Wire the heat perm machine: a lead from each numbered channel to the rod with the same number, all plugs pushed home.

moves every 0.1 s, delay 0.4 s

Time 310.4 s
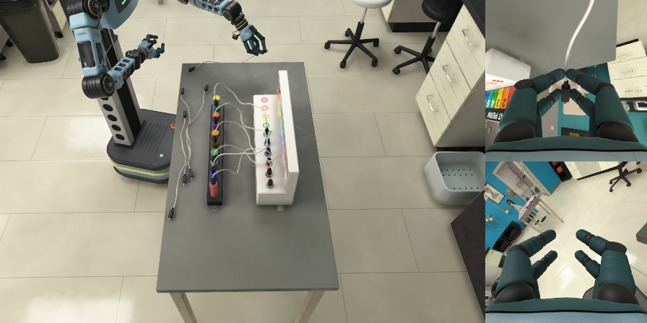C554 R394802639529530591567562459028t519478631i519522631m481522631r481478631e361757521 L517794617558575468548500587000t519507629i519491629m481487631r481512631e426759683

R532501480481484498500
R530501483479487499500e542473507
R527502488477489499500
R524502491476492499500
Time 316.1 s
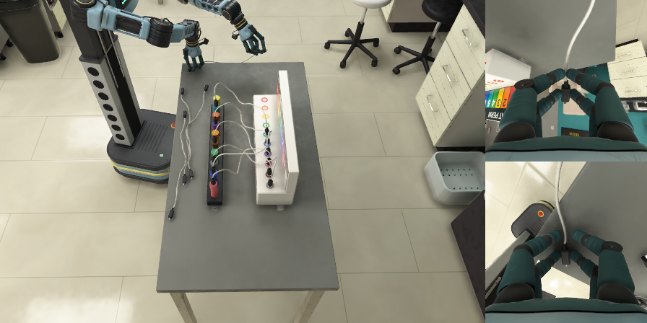C554 R437825627498600498564500423014t518486631i519516631m481513632r481485631e416732566 L516794617558575468548500587000t519507629i519491629m481487631r481512631e425759683

Rt500518489i500471481m500463476r500537477
R499501499500500500500t500517490i500473483m500465477r500536478
hold
hold
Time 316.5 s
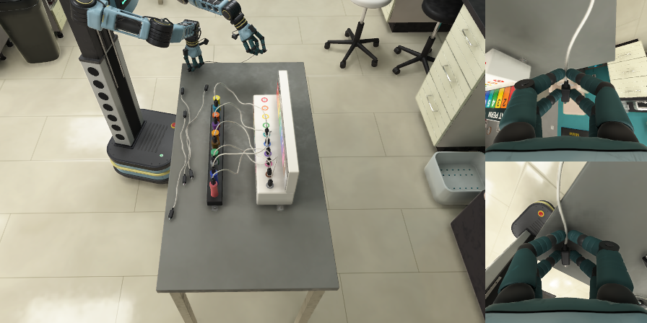C554 R436825627497600498564500423000t518493629i519509629m481511631r481486631e416732566 L516794617558575468548500587000t519507629i519491629m481487631r481512631e425759683

hold
hold
Rt500518490 Li500522488
hold
R499499499 L499498499499499500500
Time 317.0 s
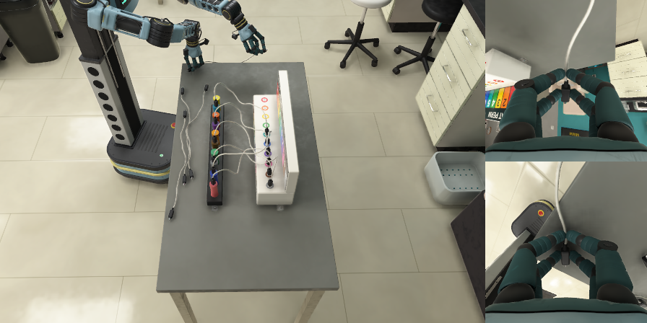C554 R437825627496600497564500423000t518493629i519508628m481511631r481487631e416732566 L516794617558575468548500587000t519507629i519491629m481487631r481512631e425759683

R499493499 L497494500497498499500
R501485499 L495489501494497498500
R503474499 L492482502491496497500
R505465498501500500500r500535478 L490477502487494496500
R505458496504500500500t500517490i500474483e505476481 L488472502484493495500
R506453494509500500500 L487469503481492495500
R504451490513499499500m500466478 L486466503479492495500
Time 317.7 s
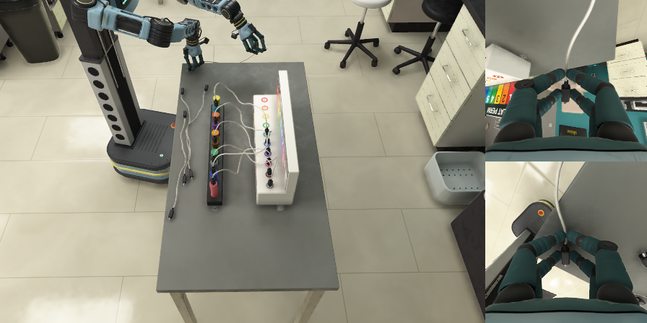C554 R437823627497600497564500423000t518492629i519508628m481511631r481487631e417731565 L516792617560573466546503589000t519507629i519491629m481487631r481512631e425760684

R502451488517499499500 L486465504477492496500
R500451487519499499500m500465477 L486465505476493496500
R499452487520499500500 L486465507476494497500
R499452487521499500500e480488451 L486465507476495497500
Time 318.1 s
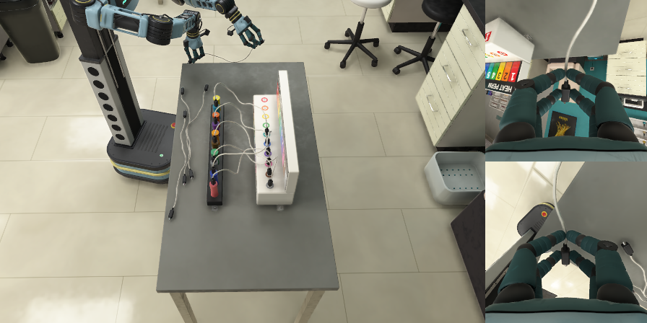C554 R439809626497600503564504423000t518492629i519508628m481511631r481487631e418724559 L513783618566562459540517590000t519507629i519491629m481487631r481512631e420764689

R499454487521499499500 L486465508476496497500
R499460488520500498500 L487468508476499498500
R499469490520501498500 L489470510477503499500e487504514
R499480491519501498500 L491473512478507501500
